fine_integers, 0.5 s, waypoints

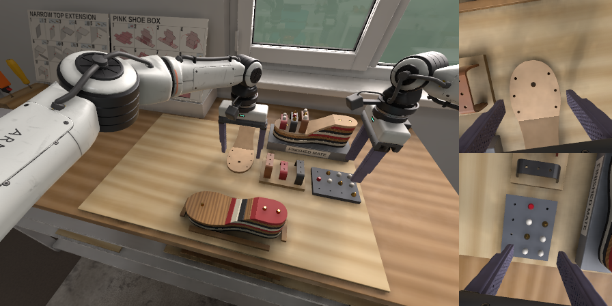R 562 -257 81, 0 0 -100, 100 -7 0, 73. L 605 63 43, 0 0 -100, 6 100 0, 103. Base. Camera 150 15 480, 70 13 -70, 19 -98 0
56193,-25695,8065,-22919,-21466,63,7268,60457,6285,4315,908,31402,-8,10320,0,0,0

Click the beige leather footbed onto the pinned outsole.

56190,-25700,8072,-22921,-21464,63,7268,60340,6295,2206,911,31397,-13,6320,-1,-1,0
